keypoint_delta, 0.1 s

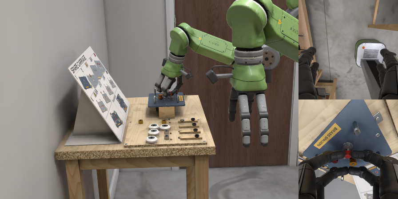R 48 437 1464, -26 94 23, -66 0 -75, 9, tips 18 -13 131, 18 12 130, -18 6 130, -18 -6 130. L 203 326 800, 0 100 0, 1 0 100, 126, tips 18 74 147, 18 -74 147, -18 -74 147, -18 74 147. Base. Camera 1336, -1 30 95, 100 5 0

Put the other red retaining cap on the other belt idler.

R500503499497501498503501505t500500499i500499499m500500499r500500499 L500500500 B500500500
